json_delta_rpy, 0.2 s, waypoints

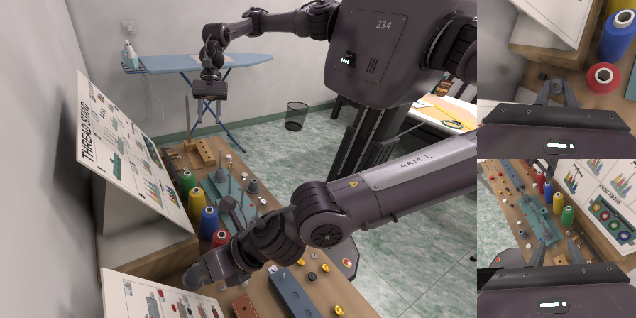R 514 -189 196, 31 59 -74, 89 -46 0, 43. L 696 196 73, 50 -41 -76, -87 -24 -44, 25. Base. Camera 766 429 539, -42 -69 -60, -88 47 7

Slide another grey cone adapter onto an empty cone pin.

{"right": {"position": {"x": -0.1, "y": -0.5, "z": 0.1}, "rotation": {"roll": -0.1, "pitch": 0.1, "yaw": 0.4}}, "left": {"position": {"x": -17.5, "y": -0.2, "z": 51.0}, "rotation": {"roll": -0.3, "pitch": 0.1, "yaw": 0.2}, "grip": 0.14}, "base": {"forward": -0.2, "left": -0.2, "turn_left": 0.0}}
